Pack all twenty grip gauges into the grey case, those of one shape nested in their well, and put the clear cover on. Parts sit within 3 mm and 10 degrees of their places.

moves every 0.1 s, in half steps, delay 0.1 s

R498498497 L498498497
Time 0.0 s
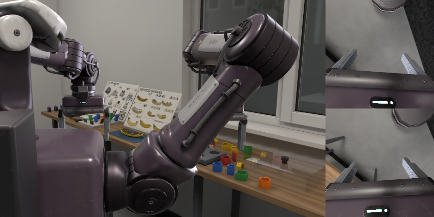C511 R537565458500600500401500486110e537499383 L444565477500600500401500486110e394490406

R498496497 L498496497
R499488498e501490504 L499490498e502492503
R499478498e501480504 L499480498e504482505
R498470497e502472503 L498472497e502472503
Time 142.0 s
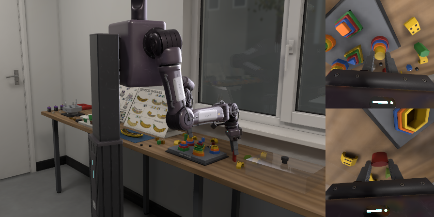C511 R590626632517598501495500600041e517568567 L539619677517598503489499599025e481524730

L499506498
hold
hold
hold
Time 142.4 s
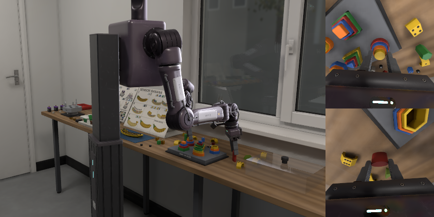C511 R590626632517598501495500600041e517568567 L539621677517598502489500599035e481525729

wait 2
R499486498 L499488498
R499470498 L498476501
R497446500502498499500 L497470520502496499500
R490432500500496500500 L495472541500492500500
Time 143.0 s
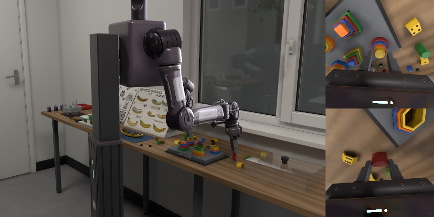C511 R590624632517599501495500600041e517568567 L539619678517598502489500599035e481525730

R470436502500488500500 L494482563500488500500e467472526
R447452506500478500500 L494494583500484500507
R427470508500472500500 L494500591500482500500
R414484510500468500500 L494506588499482498500
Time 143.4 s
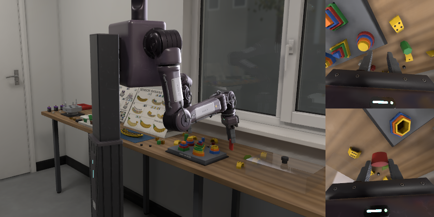C511 R586612632517598502488500599041e513569565 L538615688517598504482499598035e474519734

R409494511500466500500 L494512573500482500500
R411496510500466500500 L495516558500482500500
R413498509498468501500 L497518534500486500500
R415500509500468503500 L499516513500492500500
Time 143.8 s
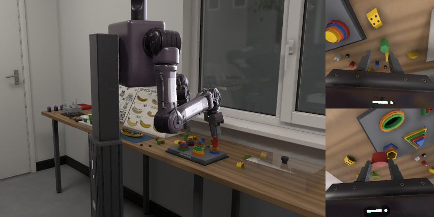C511 R564608635517598507461500592041e504570558 L537618708517598506466500594042e466517737

R426502507501466502500 L500508503
R440504506500468500500
R459506505500476500500
R477506502501484502500
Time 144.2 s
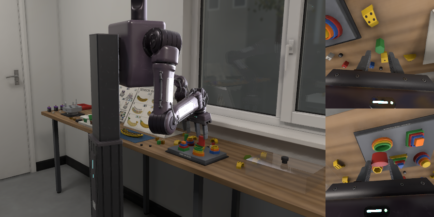C511 R548609637514598510439501579041e500569552 L537620710516598506463500593042e466518737

R490504500
R496502498500498500500
hold
hold
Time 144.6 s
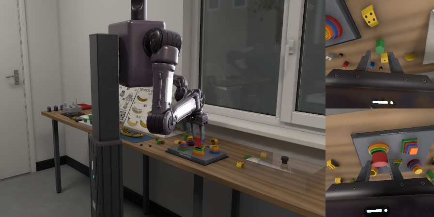C511 R545610638513599511433500574041e498569552 L537620710516598506463500593042e466518737

hold
hold
R502502496 L498502497
R506508495 L498506497
R505510496 L498512497
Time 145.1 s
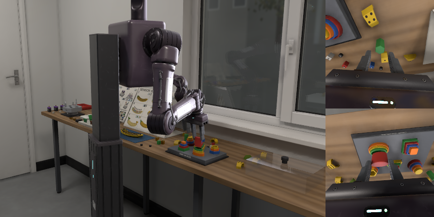C511 R545610638513599511433500575041e498569551 L537621710516598506463500593042e466518737

R500506497 L498516497
R498504497 L498518497
R498506497 L499516498500500500460e510502497
R499514498 L497512500500500500460
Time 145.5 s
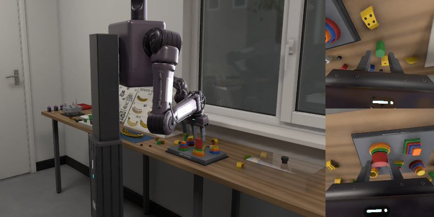C511 R546612637513599511433500575041e498569551 L536624710516598506463500593042e466520736

R499520498 L499508498500500500460
R500524497
R500524497
R499524498 L499498498502500499468
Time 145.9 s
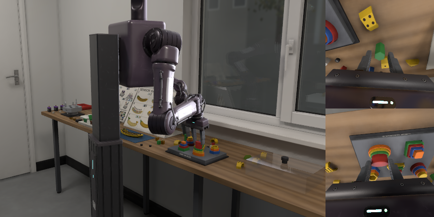C511 R546616637513599511433500574041e499569550 L536627710516598506463500593032e467520736

R499522498502498499510
R499514498
R499506498500500500500
hold
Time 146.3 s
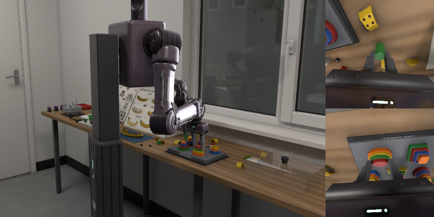C511 R546621637513598512433500574041e501568549 L536627710517598507463500593023e467520736

hold
hold
hold
hold
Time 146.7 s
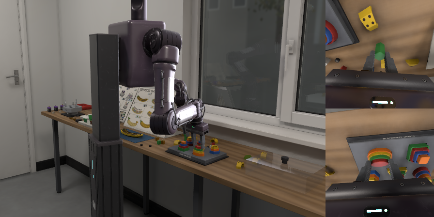C511 R546622637513599511433500574049e501568549 L536627710517598507463500593023e467520736

hold
R500484497 L499488498
R504466495 L499474498
R520450483502502499500 L499452496
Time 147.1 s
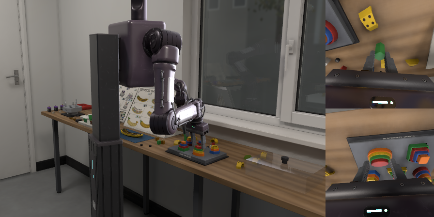C511 R546620637513599511433500574051e500568549 L536626710517598507463500593023e467520736

R544444468502504499497 L501434492
R567458452503506498500 L510430476
R584478442502508496500 L520436456501502502500
R590490437502508496500 L530456436501504502500e553498489
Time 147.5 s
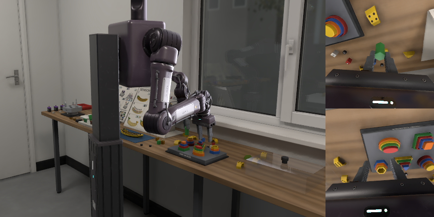C511 R555610631514598513435499576048e494569553 L537613708517598507463500593023e466516738

R593494438504508495500 L538474423500506500500e566506479
R592498439503508493500 L538490419500506500500e569514472
R590496437503508493500 L536496417500506500500e571518466
R590496437503508493500 L535498415500506500500e571518461
